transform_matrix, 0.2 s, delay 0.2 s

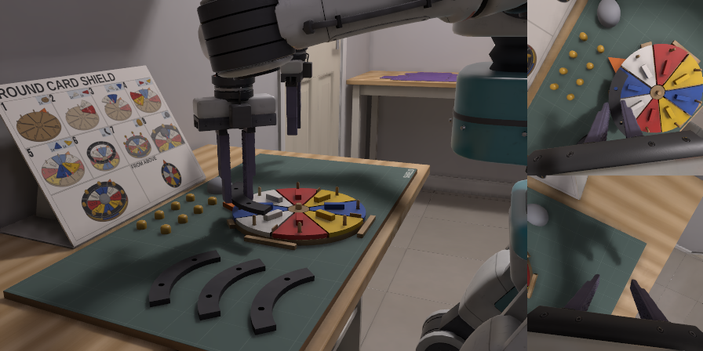R 539 -291 104, -1 0 -100, 27 -96 0, 71. L 465 148 76, 0 0 -100, -73 -68 0, 26. Base. Camera 66 874 359, 42 -86 -29, -90 -43 -2
right matrix: 0.962 0.272 -0.006 0.539 0.272 -0.962 -0.002 -0.291 -0.006 0.000 -1.000 0.104; gripper: 0.071
left matrix: 0.684 -0.730 0.000 0.465 -0.730 -0.684 -0.001 0.148 0.001 0.000 -1.000 0.076; gripper: 0.026
base: 0.000 0.000 0.000

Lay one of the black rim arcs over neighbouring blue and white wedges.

left matrix: 0.709 -0.705 0.001 0.462 -0.705 -0.709 -0.001 0.139 0.001 0.000 -1.000 0.067; gripper: 0.022
